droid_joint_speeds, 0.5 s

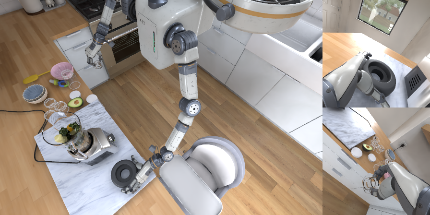R joints 97 111 -140 133 -165 37 -129, 284 -339 1061, 3 -15 -99, 100 10 1, 29, tips 15 23 124, 24 68 125, 7 66 125, -10 43 55, -22 42 51. L joints 11 34 -19 43 -9 29 112, 516 331 971, 61 -66 -43, -77 -63 -11, 96, tips 17 33 109, 21 -130 107, 3 -129 109, -14 -124 108, -31 -125 83. Torso joints 813. Camera 478 535 1825, -34 -38 -86, -77 64 1

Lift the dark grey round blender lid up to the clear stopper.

[0.00, 0.00, 0.00, 0.00, 0.00, 0.00, 0.00, 0.85, 0.000, 0.000, 0.000, 0.000, 0.000, 0.000, 0.000, 0.000, 0.000, 0.000, 0.000, 0.000, 0.000, 0.000, 0.000, -0.05, -0.05, 0.08, 0.00, 0.02, 0.06, -0.12, 0.00, -0.001, 0.002, -0.001, 0.000, 0.000, 0.000, 0.002, -0.002, 0.001, 0.001, -0.006, -0.003, 0.000, 0.000, 0.000, 0.000]
